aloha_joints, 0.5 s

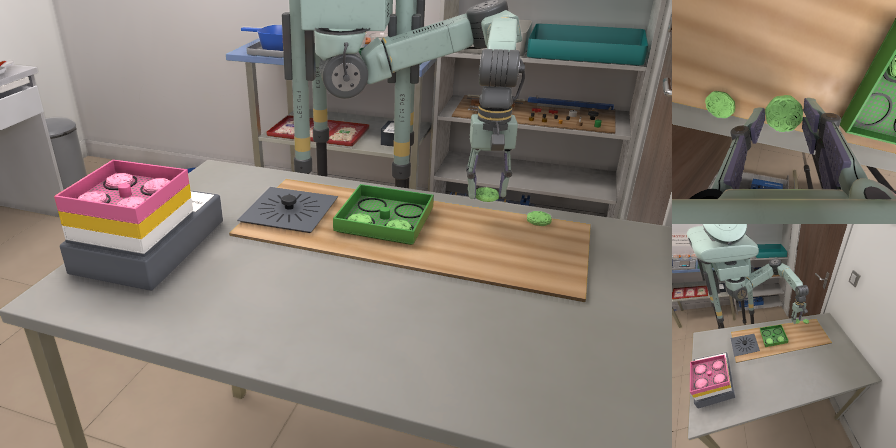R joints -106 106 86 111 74 87 -8, 526 346 88, 0 1 -100, 6 -100 -1, 49. Torso joints 617. Base. Camera 1719 247 656, -86 -16 -49, -17 99 -2
[-1.853, 1.858, 1.509, 1.935, 1.289, 1.522, -0.144, 0.41, 0.617, 0.000, 0.000, 0.000]

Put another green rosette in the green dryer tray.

[-1.809, 1.891, 1.431, 2.229, 1.232, 1.483, -0.851, 0.40, 0.619, 0.000, 0.000, 0.000]
